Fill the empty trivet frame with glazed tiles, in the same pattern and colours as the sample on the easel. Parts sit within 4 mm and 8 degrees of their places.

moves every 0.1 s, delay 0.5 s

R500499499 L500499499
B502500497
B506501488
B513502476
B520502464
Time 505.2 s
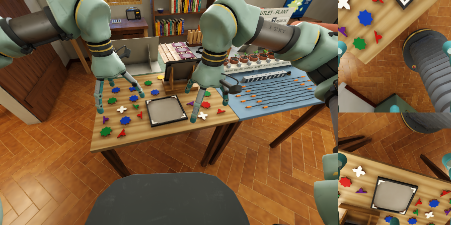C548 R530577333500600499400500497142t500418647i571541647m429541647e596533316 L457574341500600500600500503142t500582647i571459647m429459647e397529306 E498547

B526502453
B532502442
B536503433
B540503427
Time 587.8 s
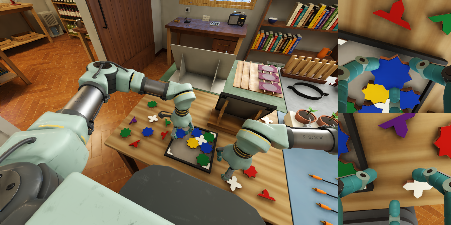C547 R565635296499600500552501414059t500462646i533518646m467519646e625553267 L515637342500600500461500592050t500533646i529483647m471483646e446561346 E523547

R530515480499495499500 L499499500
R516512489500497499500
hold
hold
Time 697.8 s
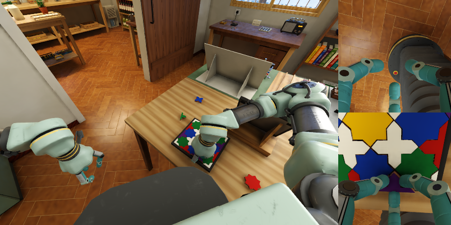C547 R535641315498600505532506406018t500482646i515508646m486508646e603566325 L428628295500600500569500573037t500526647i523487647m477487647e370543265 E483547

Rt500498500i501501500m499501500
Rt500497500i502501500m498501500
Rt500497500i503502500m496502500
R500497499t500494500i506503500m493504500
R498493500499500500500i506503500
R493487501499500499500i505503500
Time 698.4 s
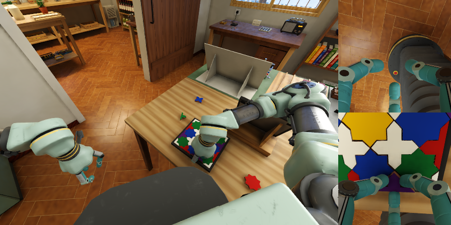C547 R535641315498600505532506406020t500480647i515509646m485508646e603566325 L428628295500600500569500573037t500526647i523487647m477487647e370543265 E483547

R483479504498500499500m498502500
R470473506
R458469509
R449468511499500499500
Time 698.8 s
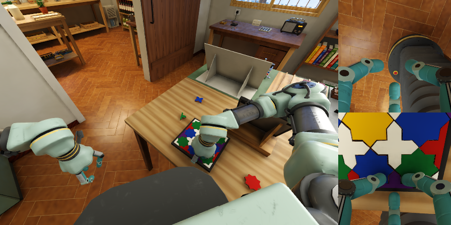C547 R534640315498600505532505406032t500475647i520511646m479511646e603565325 L428628295500600500569500573037t500526647i523487647m477487647e370543265 E483547

R444469512498500499500
R442471513
R442472512
R443474512499500500500
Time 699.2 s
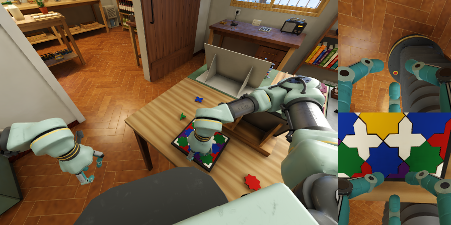C547 R527633317499600503532504405036t500474647i523513646m478513646e595562330 L428628295500600500569500573037t500526647i523487647m477487647e370543265 E483547

R447475511499500500500
R453478510
R464483508499500500500
R476488505
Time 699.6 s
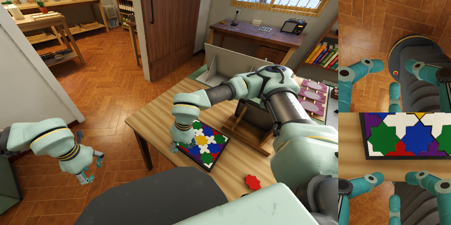C547 R509624321500600501532501405037t500474647i523513646m477513646e577557338 L428628295500600500569500573037t500526647i523487647m477487647e370543265 E483547

R488493503
R495496501
hold
hold
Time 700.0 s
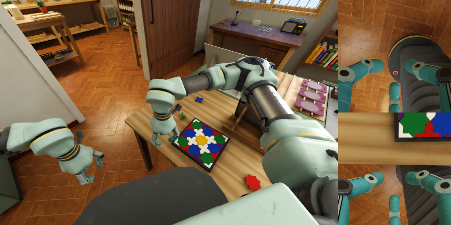C547 R493617325500600500533500405037t500474647i523513646m477513646e561553341 L428628295500600500569500573037t500526647i523487647m477487647e370543265 E483547

hold
hold
hold
hold
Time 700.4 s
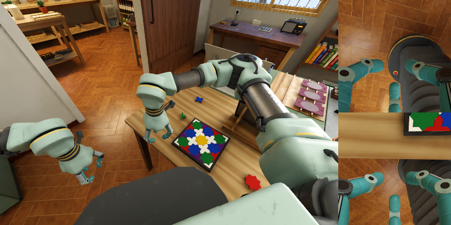C547 R490616326500600500532500405037t500474647i523513646m477513646e558552341 L428628295500600500569500573037t500526647i523487647m477487647e370543265 E483547

hold
hold
hold
hold
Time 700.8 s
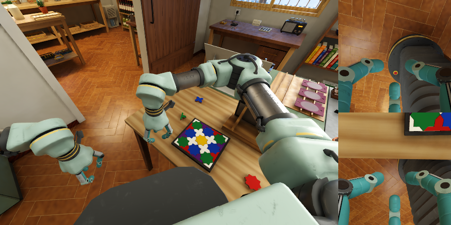C547 R490616326500600500532500405037t500474647i523513646m477513646e558552341 L428628295500600500569500573037t500526647i523487647m477487647e370543265 E483547

hold
hold
hold
hold
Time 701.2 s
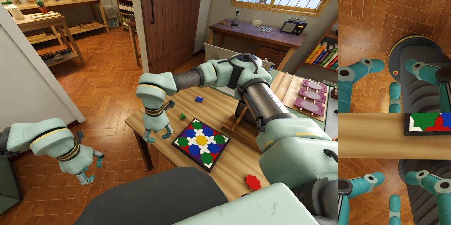C547 R490616326500600500532500405037t500474647i523513646m477513646e558552341 L428628295500600500569500573037t500526647i523487647m477487647e370543265 E483547

done
